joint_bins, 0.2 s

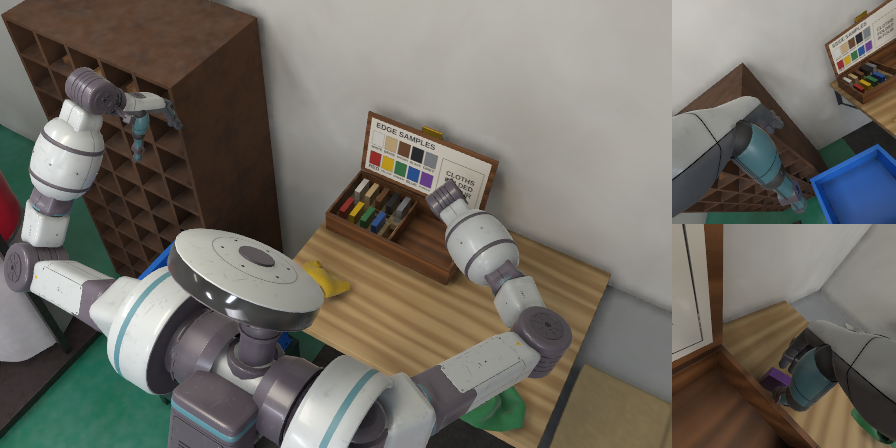R joints 95 29 -83 84 44 -108 122, 818 -180 65, 1 1 -100, 30 -95 0, 35, tips 21 30 153, 30 86 155, 6 86 154. L joints 22 66 47 116 76 -104 9, 481 609 392, 0 0 -100, -100 0 0, 119, tips 21 14 152, 30 -130 154, 6 -130 154. Torso joints 485. Base. Camera -326 -427 1524, 54 34 -77, 52 -85 -1

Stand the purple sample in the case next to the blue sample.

128 128 128 128 128 128 128 76 128 128 128 128 128 128 128 128 128 128 128 128 128 128 128 128 255 128 128 128 128 128 128 128 128 128 128 128 128 128
